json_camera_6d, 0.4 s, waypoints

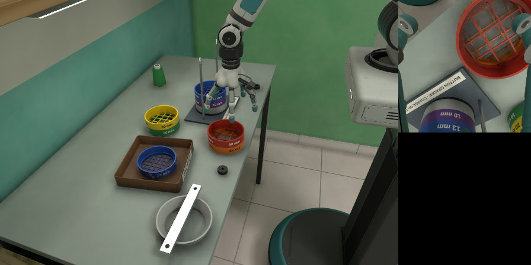R 110 -98 1003, 6 78 62, -94 -17 30, 156, tips 0 -86 146, 82 -27 147, 51 70 146, -50 70 146, -82 -27 146. Camera 671, -6 -79 -61
{"arm": {"position": [0.110, -0.098, 1.003], "rotation": [-0.342, 0.598, -0.724, -0.938, -0.168, 0.304], "gripper": 0.156, "thumb": [0.000, -0.086, 0.146], "index": [0.082, -0.027, 0.147], "middle": [0.051, 0.070, 0.146], "ring": [-0.050, 0.070, 0.146], "little": [-0.082, -0.027, 0.146]}}

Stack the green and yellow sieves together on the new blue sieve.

{"arm": {"position": [0.050, -0.067, 0.987], "rotation": [-0.342, 0.592, -0.729, -0.938, -0.168, 0.303], "gripper": 0.156, "thumb": [0.000, -0.086, 0.146], "index": [0.082, -0.027, 0.147], "middle": [0.050, 0.069, 0.146], "ring": [-0.050, 0.069, 0.147], "little": [-0.081, -0.027, 0.147]}}
